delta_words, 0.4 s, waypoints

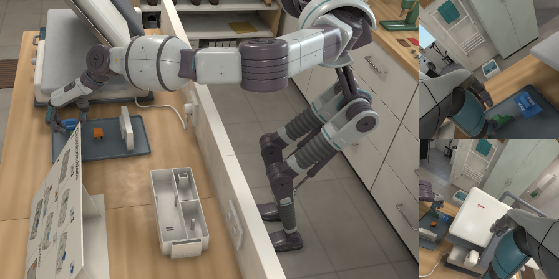R -78 480 1443, 0 100 0, -100 0 -8, 119, tips 21 -14 152, 30 130 154, 6 130 155. L -344 854 1068, 0 100 -2, 96 1 27, 28, tips 22 -34 153, 30 -83 155, 6 -82 154. Base. Camera 956, 6 63 77, 100 -9 0

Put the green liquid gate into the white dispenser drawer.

R right 0t500500500 L right 1 down 26 away 2 tipaway 1 close 8t500495500i500506500m500505500 B500500500
